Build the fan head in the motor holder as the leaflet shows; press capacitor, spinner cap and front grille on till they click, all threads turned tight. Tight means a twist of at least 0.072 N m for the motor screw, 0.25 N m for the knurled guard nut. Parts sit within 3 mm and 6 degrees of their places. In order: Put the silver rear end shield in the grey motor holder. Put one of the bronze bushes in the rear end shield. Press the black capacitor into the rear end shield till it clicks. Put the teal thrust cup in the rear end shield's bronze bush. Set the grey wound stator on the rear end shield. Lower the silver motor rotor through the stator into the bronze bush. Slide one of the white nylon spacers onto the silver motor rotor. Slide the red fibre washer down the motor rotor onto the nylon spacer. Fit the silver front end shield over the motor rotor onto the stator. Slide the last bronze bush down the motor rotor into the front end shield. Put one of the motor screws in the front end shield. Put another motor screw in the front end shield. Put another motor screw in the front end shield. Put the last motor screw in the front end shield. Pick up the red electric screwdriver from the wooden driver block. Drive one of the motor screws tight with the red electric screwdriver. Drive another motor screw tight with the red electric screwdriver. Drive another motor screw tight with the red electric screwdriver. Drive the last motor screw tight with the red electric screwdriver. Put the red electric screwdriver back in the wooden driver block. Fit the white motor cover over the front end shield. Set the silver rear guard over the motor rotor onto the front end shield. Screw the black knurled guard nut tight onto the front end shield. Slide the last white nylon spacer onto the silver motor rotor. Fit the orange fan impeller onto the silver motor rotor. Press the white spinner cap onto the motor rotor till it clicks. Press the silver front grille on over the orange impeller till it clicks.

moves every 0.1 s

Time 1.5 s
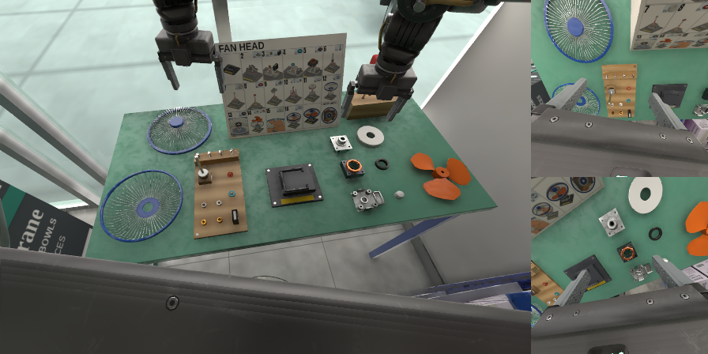C558 R570604360500600500599500489110e604518311 L460592371500600500599500489110e420509326

hold
R500497500 L500497500
R500491500e500491500 L500491500e500491500
R500483500e500483500 L500483500e500483500
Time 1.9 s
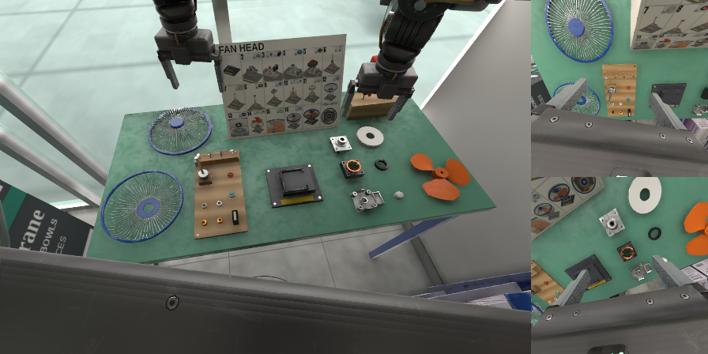C558 R570604360500600500599500489110e604518311 L460591371500600500599500489110e420508325

R500476499e500477500 L500476499e500477500
R500472499e500475499 L500472499e500475499
R500473500e500475499 L500473500e500475499
R500476500e500477500 L500476500e500477500
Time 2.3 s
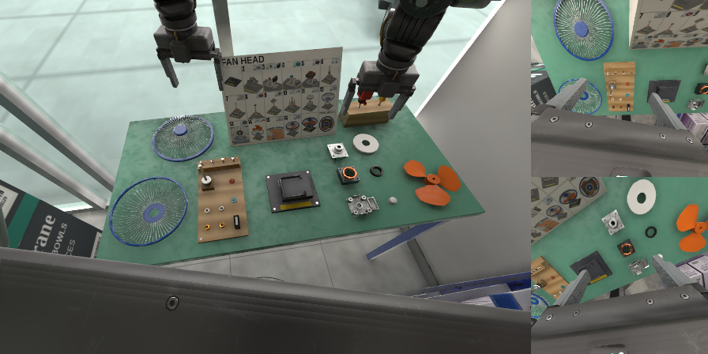C558 R570603360500600500599500489110e604519311 L460590371500600500599500489110e420509325

R500479500e500478500 L500478500e500478500
R500478500e500477500 L500478500e500477500
R500480500e500479500 L500480500e500479501
R500485499e500483501 L500486499e499483502
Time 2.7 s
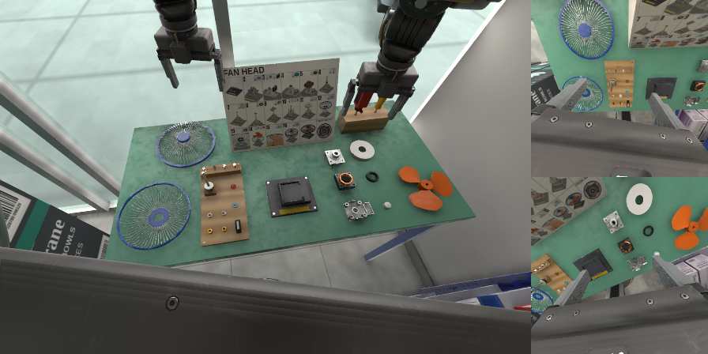C558 R570603360500600500599500489110e604519311 L460591371500600500599500489110e420509325

hold
L500499500
hold
hold
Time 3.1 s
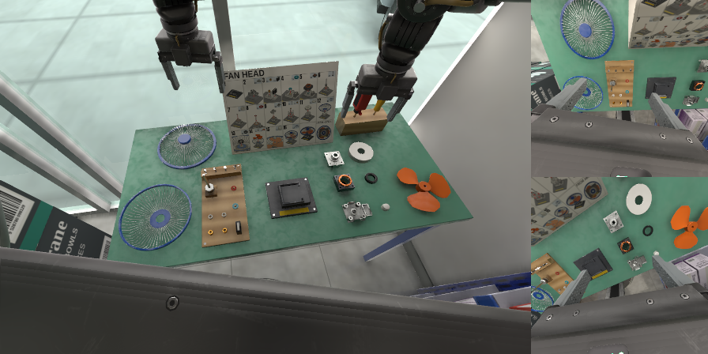C558 R570605360500600500599500489110e604518311 L460592371500600500599500489110e420508325

hold
B501500500
B508500501
B517500501
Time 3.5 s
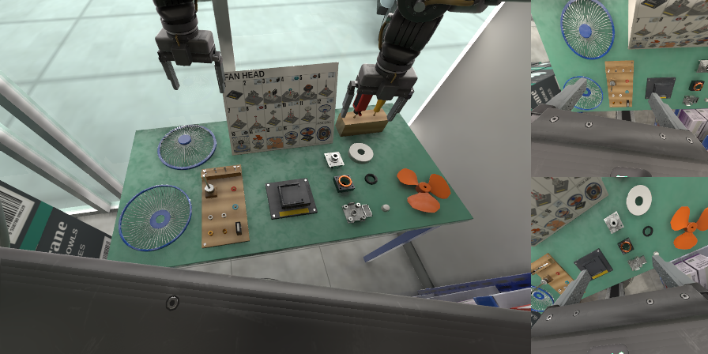C558 R570604360500600500599500489110e604518312 L460591372500600500599500489110e420509326

B520500501
L500503505 B513500501
hold
R499497495
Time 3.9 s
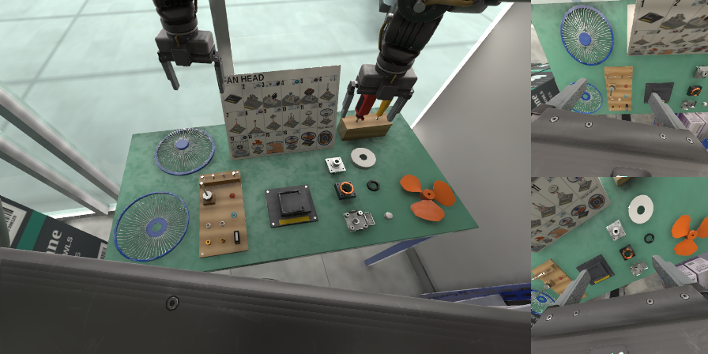C558 R570605359500600499599500489110e604518309 L460593371500600499599500489110e420508323

hold
hold
hold
hold
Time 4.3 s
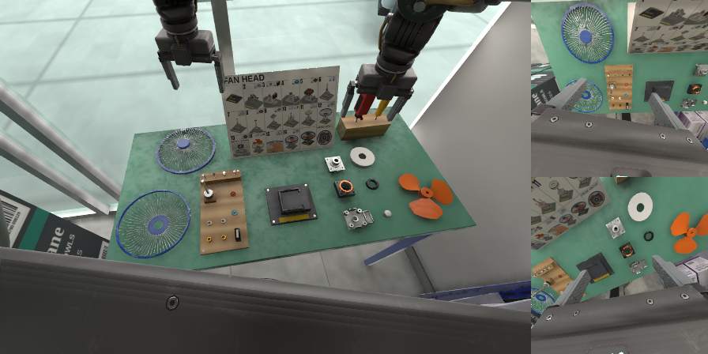C558 R570604360500600500599500489110e604518312 L460592372500600500599500489110e420508326

hold
hold
hold
hold
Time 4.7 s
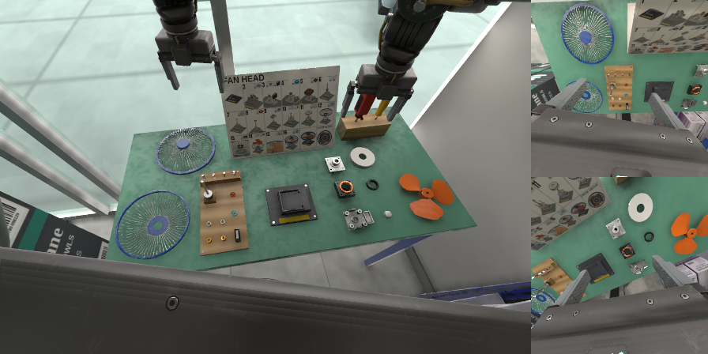C558 R570604360500600500599500489110e604518312 L460592372500600500599500489110e420509326

R500505499500497500500 L500505498500502500500
R501511498500493500500 L501511496500504500500
R502519493500487500500 L502519490500508500500
R503525487500481500468 L502524483500512500460
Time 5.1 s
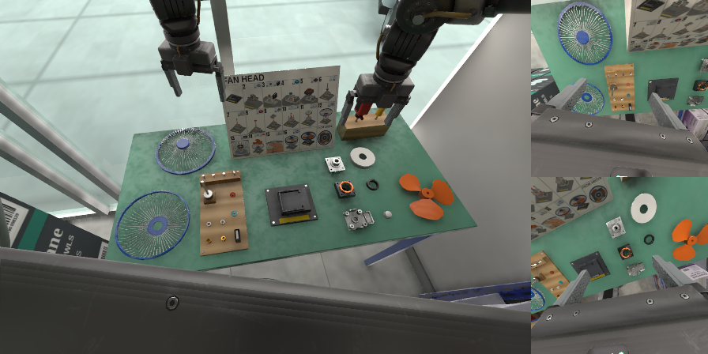C558 R570610357500600500600500503110e605520311 L461597368500600500598500481110e418510326

R503529481500474500500 L503528474500517500460
R504529477500469500500 L504530468500520500460
R504530474500466500500e514509496 L505531463500522500460e490510501
R505530472500465500500e513508495 L505530461500522500460e492509502
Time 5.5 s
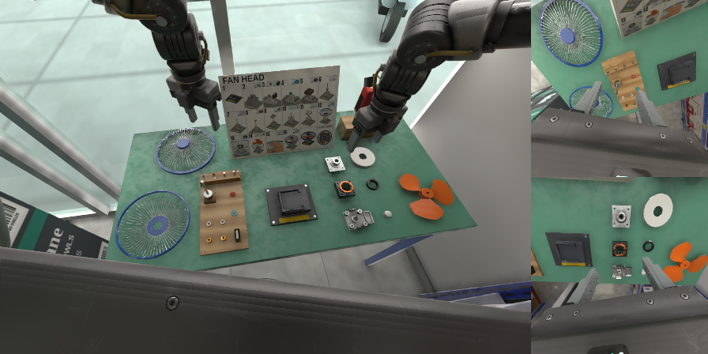C558 R572622348500600500588500547078e611525310 L463610355500600500589500454054e414515327

R505530470500465500500e514510496 L505530459499522500467e495511503
R505531469500465500500e513512496 L506530457499522500500e498514506
R506531468500465500500e516519496 L506531455500522500500e501514506
R506530467499465500500e518525495 L506531455500522499500e506516507
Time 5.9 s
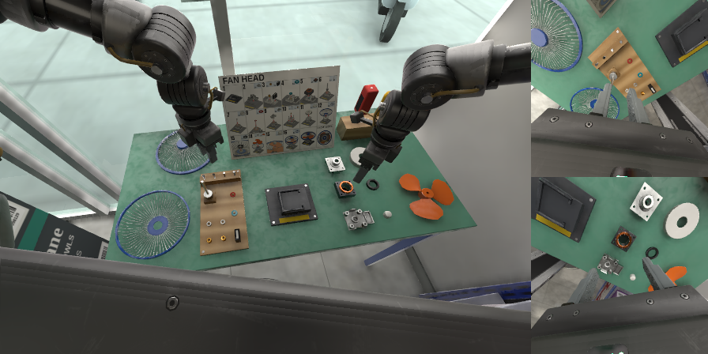C558 R574635335500600500554500584078e617531309 L465623337500600501569501428029e413520329

R506531466499465500500e518530495 L506531453499522500500
R506530467500465501500e519531493 L507529453499522500500
R506531468500467500500 L506530451500522500500
R506531470500470500500e513528494 L506531452500521500500
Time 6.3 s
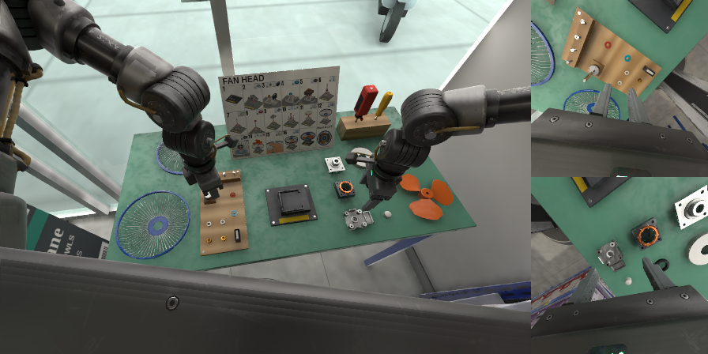C558 R576649322500600500508500600078e623543307 L467636317500600500543501410029e420529334

R504531475500476500500e511533494 L506533454500520500500
R503530482500482500500 L505535458499519500500
R502530489500489500500 L505538465499515500500
R501527495500495500500 L503540474500511500500
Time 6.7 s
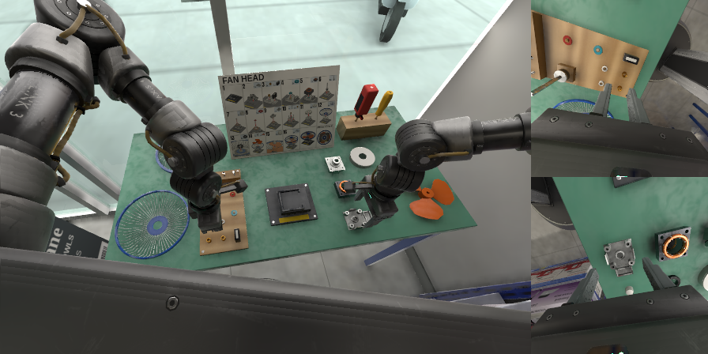C558 R578661315500600500485500599078e626555305 L470651301500600500520500402029e433545338

R500521498500498500500 L501541485500507499500e504555499
R500514499 L500539492e491551497
R499507500 L499529497e491536495
R499502500 L500519499
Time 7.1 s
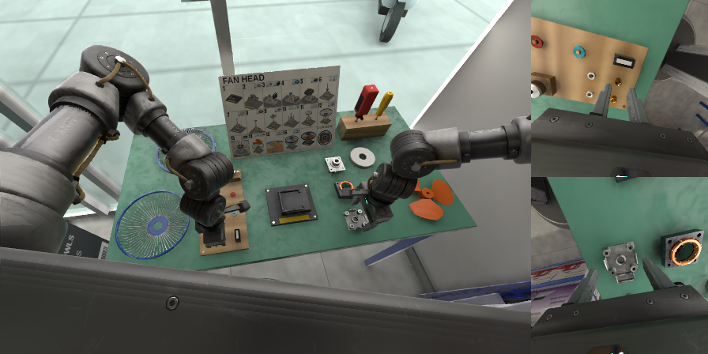C558 R578666315500600500484500599078e626560305 L470665298500600500516500401029e433565337

L500510500
hold
hold
hold
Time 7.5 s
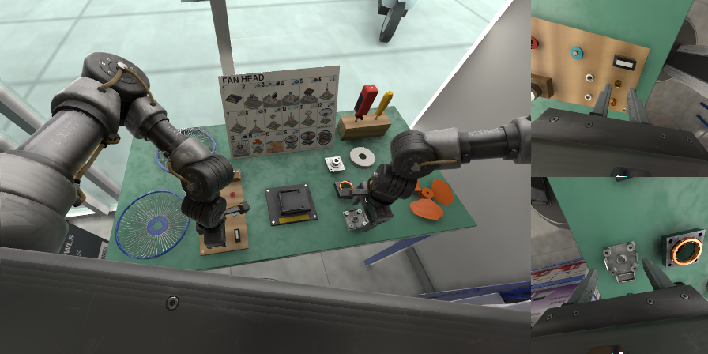C558 R578666315500600500484500599078e626560305 L470667298500600500516500401029e432568337

hold
hold
R500503501
R500508502
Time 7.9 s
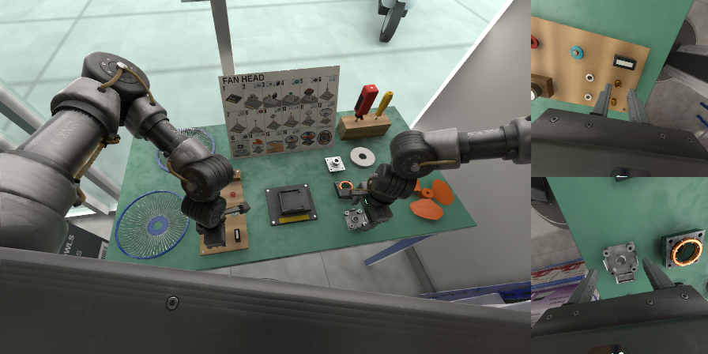C558 R578667315500600500484500599078e626560305 L470667298500600500516500401029e432568337

R500514502
R500518501
R500515501
R500509500
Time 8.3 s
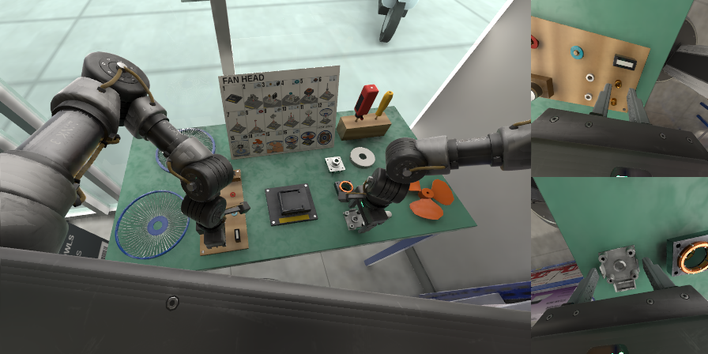C558 R578673315500600500484500599078e625565305 L470667298500600500516500401029e432568337

R500504500
hold
hold
R499499500500500500460
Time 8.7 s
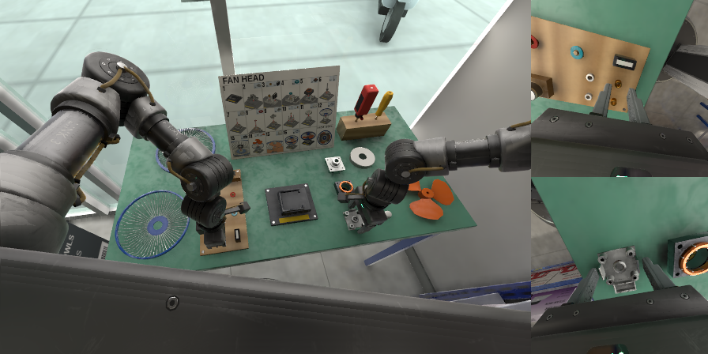C558 R578674315500600500484500599078e625566305 L470667298500600500516500401029e432568337

R500499500500500500460
R500500500500500500460
R500500500500500500490
R500500500500500500490
R500500500500500500490
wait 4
R500494500
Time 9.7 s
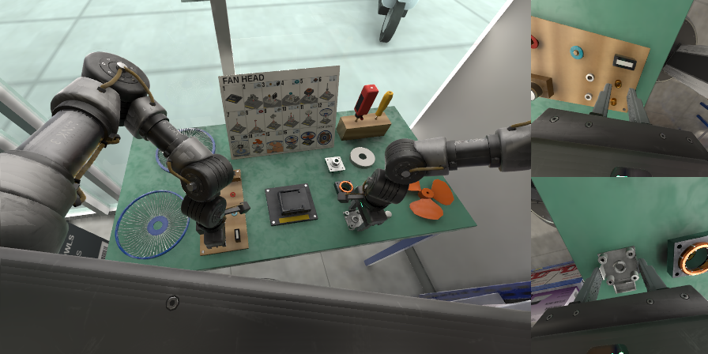C558 R578674315500600500484500599063e625566305 L470667298500600500516500401029e432568337

R500486500
R500476500
R499471499e503476501
R499475500
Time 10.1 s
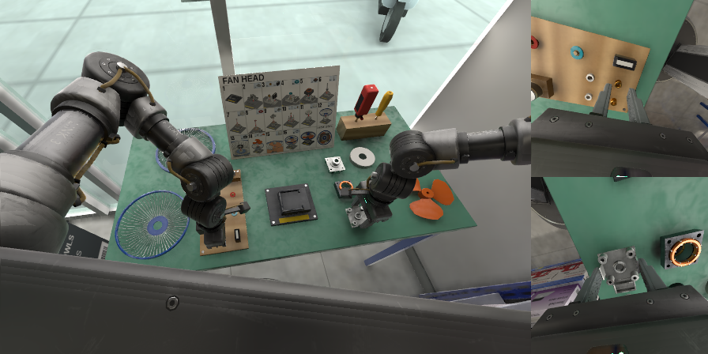C558 R578666315500600500484500599063e626560305 L470667298500600500516500401029e432568337

R497482501
R492491502
R485495504
R475497507
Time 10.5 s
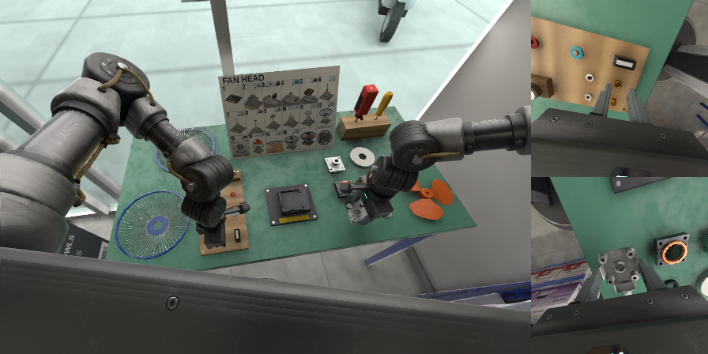C558 R574661316500600500484500599063e623556307 L470667298500600500516500401029e432568337

R466497509
R459497511
R456497512e459499522
R454496513
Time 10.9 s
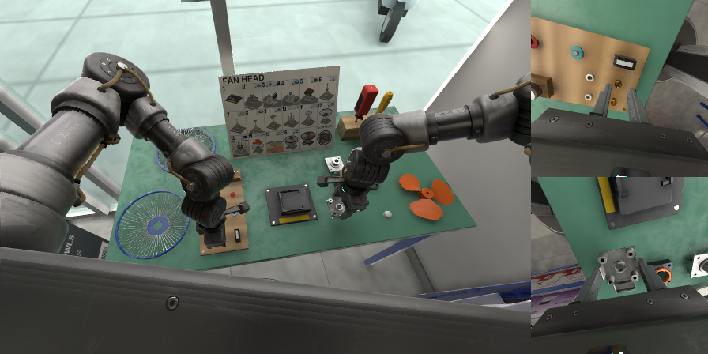C558 R559660320500600500484500599063e609557315 L470667298500600500516500401029e432568337

R455496513
R455497512
R455498512
R457498511
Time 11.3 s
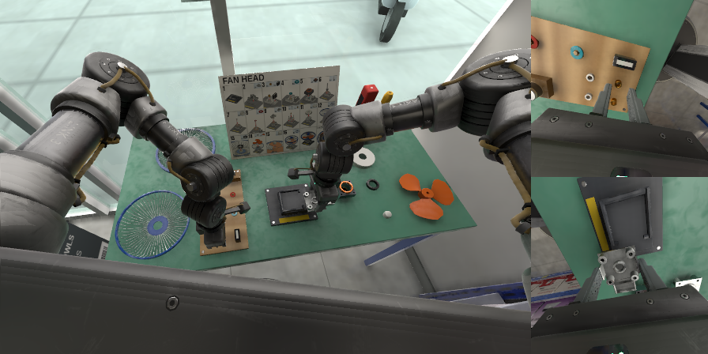C558 R540658326500600500484500599063e592557322 L470667298500600500516500401029e432568337

R461498510e461499508
R469499508
R477499507
R487501504
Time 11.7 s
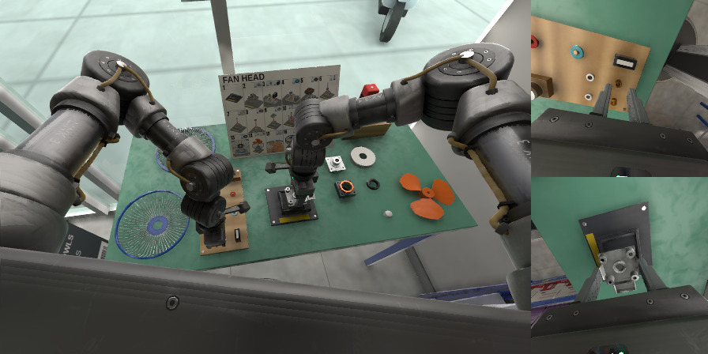C558 R528657329500600500484500599063e579557324 L470666298500600500516500401029e433567337

R494503502
R498504500
R500504500
R500503500
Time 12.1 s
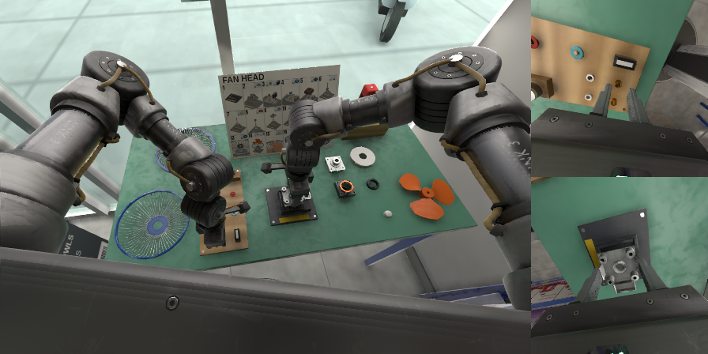C558 R525659330500600500484500599063e576558324 L470666298500600500516500401029e432567337

hold
hold
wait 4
R500502500 L500503500
R501505500 L500507501
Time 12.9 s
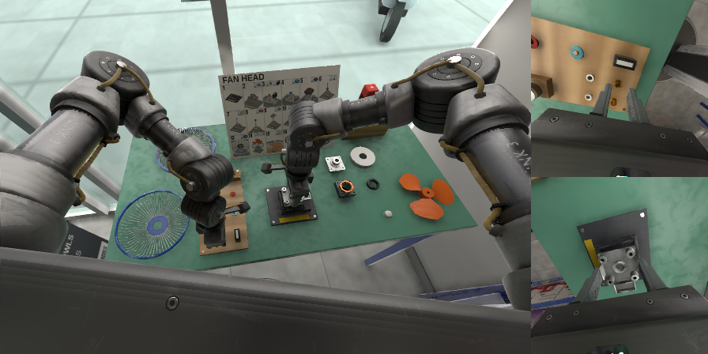C558 R525660330500600500484500599063e576559324 L470666298500600500516500401029e432567337

R501509499 L500511502
R500511500 L501514502e494515496
R500511500 L501512501e493518494
R500510500 L500507500e493514495
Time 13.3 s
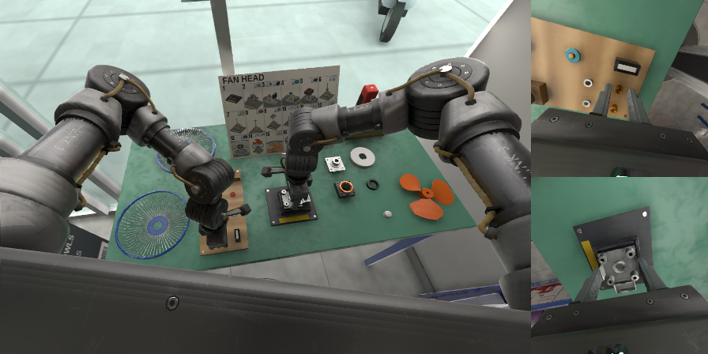C558 R525664330500600500484500599063e576562324 L470672298500600500516500401029e430574335

R500507500 L500503500e496508497
R500504500 Le498503499
R500502499
hold
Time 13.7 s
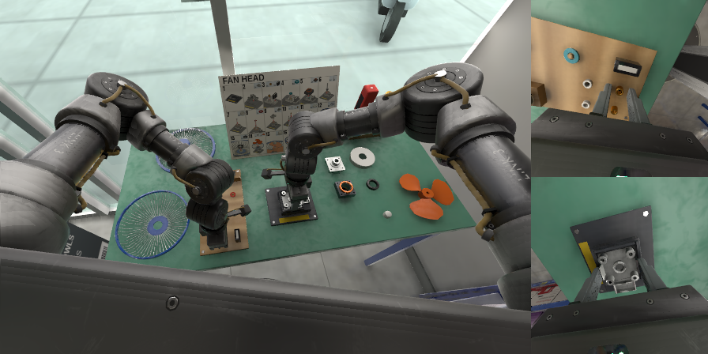C558 R525666330500600500484500599063e576564324 L470673299500600500516500401029e429576335

hold
R500501499500500500515 L500500499500500500472
hold
hold
hold
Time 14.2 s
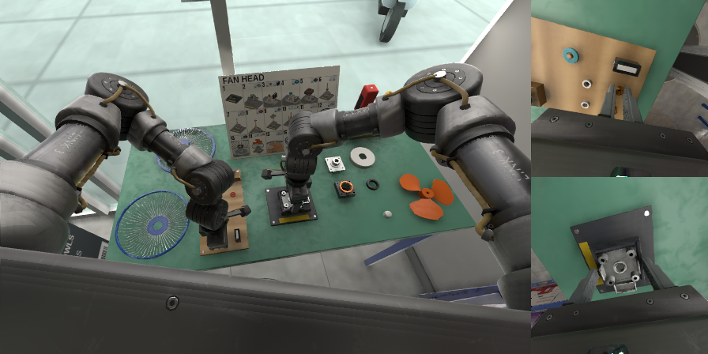C558 R525667330500600500484500599078e576564324 L470673298500600500516500401013e429576335

R500500500
hold
R500497500 L500497500
R500492500 L500491500
R500487500 L500483500
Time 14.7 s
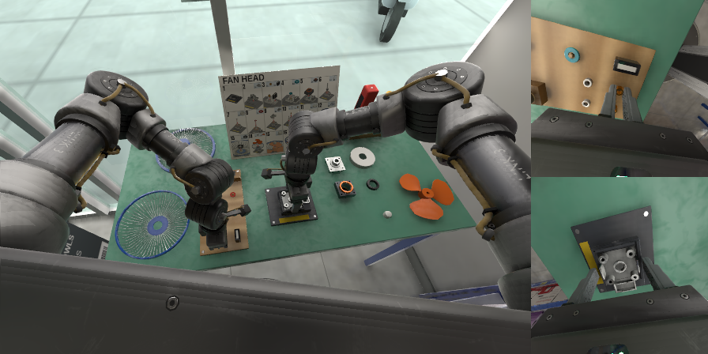C558 R525665330500600500484500599078e576563324 L470671298500600500516500401013e429574335

R501485500 L500478500
R504488501500500500494 L502479501
R509494502 L506484503
R517499504 L513490507
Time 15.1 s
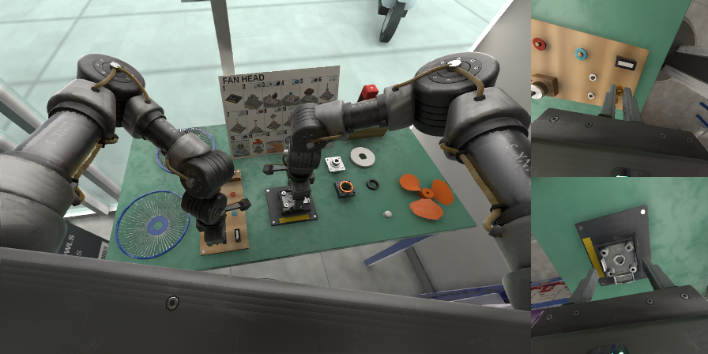C558 R527661330500600500484500599074e578560324 L471663299501600500516500401013e431567337

R528500507 L520494512
R539500510 L528495516
R547500512e537492493 L536495520
R552500513 L540495522
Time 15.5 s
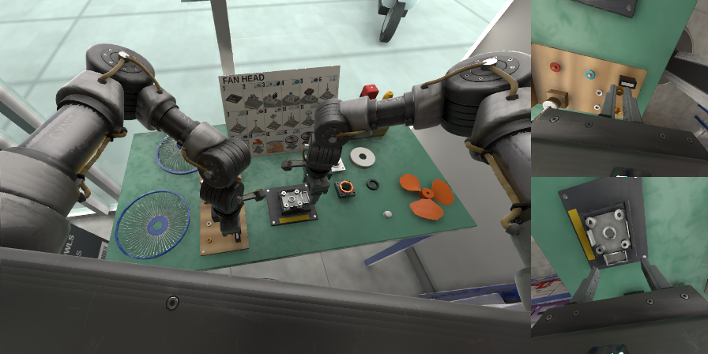C558 R541661334500600500484500599072e591558322 L482661305500600500516500401013e439564337

R554500513 L542496523
R553500513 L542496524
R550500513 L543496524e533493497
R543500511 L543497524e534492496
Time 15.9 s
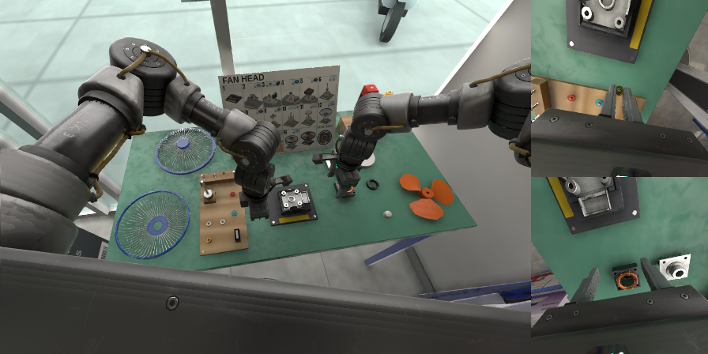C558 R563661340500600500484500599072e607556316 L500659315500600499516499401013e451561337

R534500508 L542498523
R522500505 L541499522
R512501503 L538499522
R505503502 L532500519
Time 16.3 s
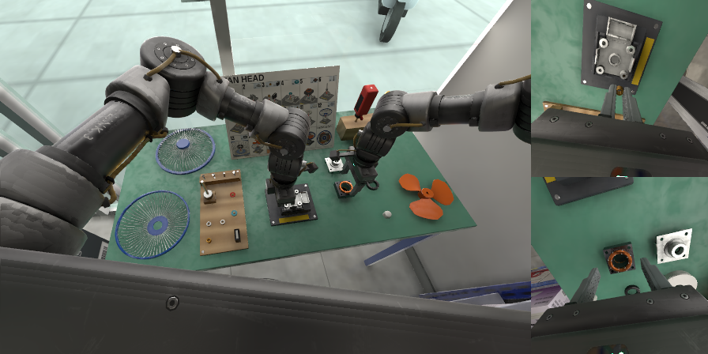C558 R573661342500600500484500599072e613555313 L517659325500600499516499401013e464560335

R501504500 L525500514
R500503500 L517501509
L510502505
L504504503
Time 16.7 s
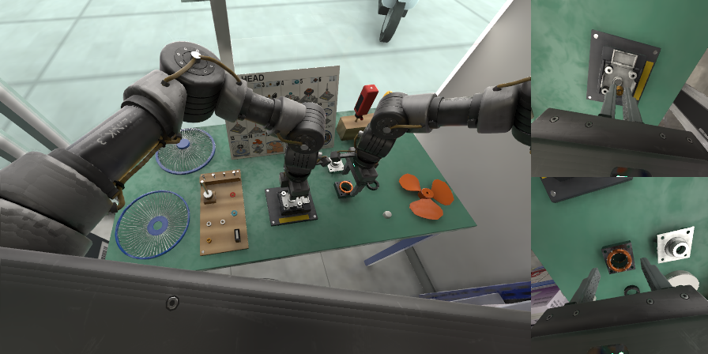C558 R574662343500600500484500599072e613556313 L525659329500600499516499401013e471561332

R499500499 L501505501
hold
L499502500
hold
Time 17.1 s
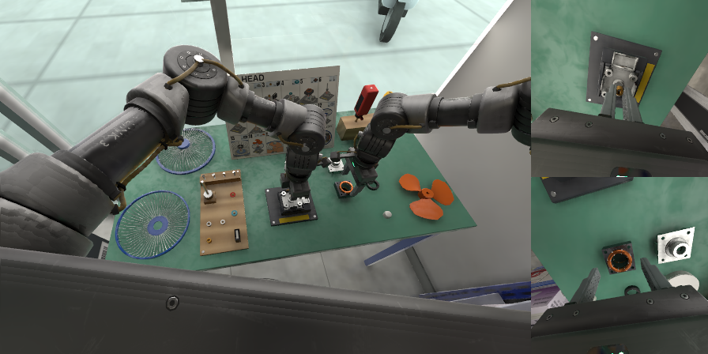C558 R574663342500600500484500599072e613556313 L525661330500600500516500401013e472562332

hold
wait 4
L500501500
L500502500
L499505500
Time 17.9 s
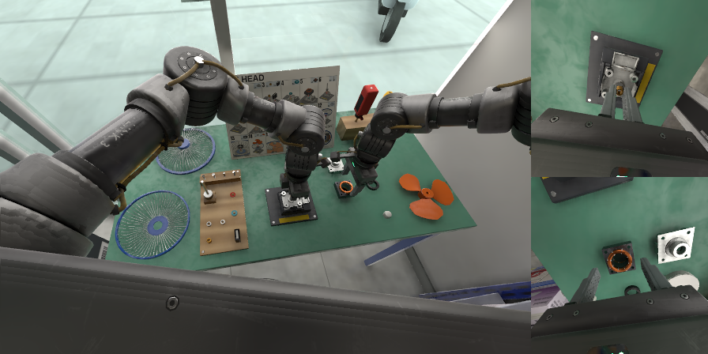C558 R574663342500600500484500599072e613556313 L525662330500600500516500401013e472563332

L499508501
L499510501
L500509500
L500506499
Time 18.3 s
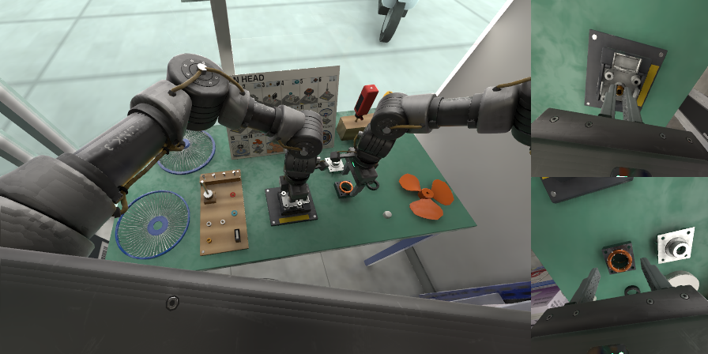C558 R574663342500600500484500599072e613556313 L525665330500600500516500401013e472565331

L500504499
L500502500
hold
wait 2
L500500500500500500510
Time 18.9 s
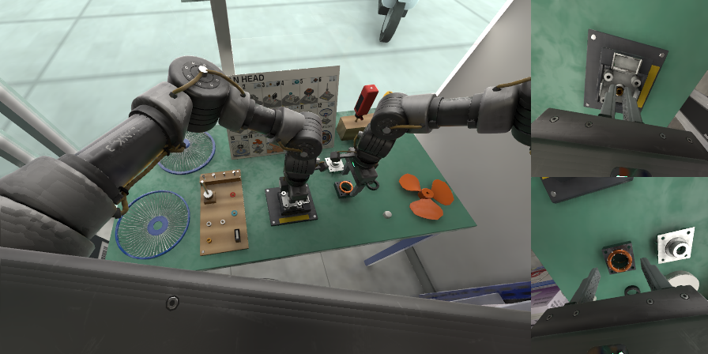C558 R574663342500600500484500599072e613556313 L525666330500600500516500401013e472566331

hold
hold
hold
L500497500
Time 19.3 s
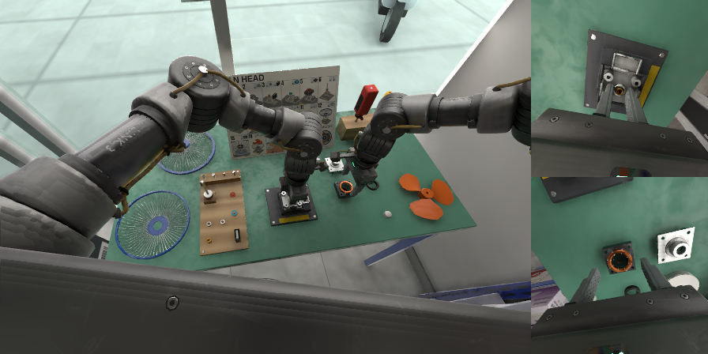C558 R574663342500600500484500599072e613556313 L525666330500600500516500401023e472566331

L500492500
L500488500
L499486499
L496489497500500500527
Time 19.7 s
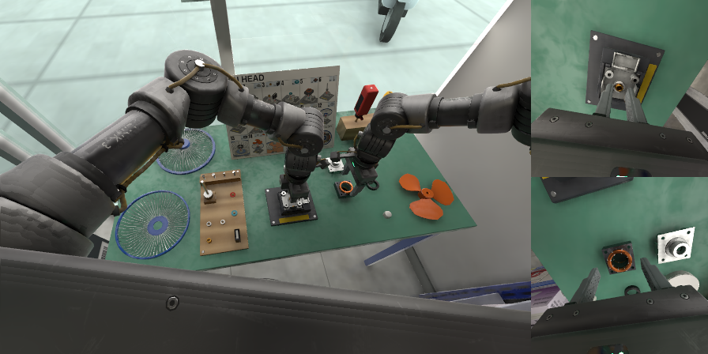C558 R574663342500600500484500599072e613556313 L525662330500600500516500401023e471564332

L491495494e495493503
L483499488
L474500483
L465500477
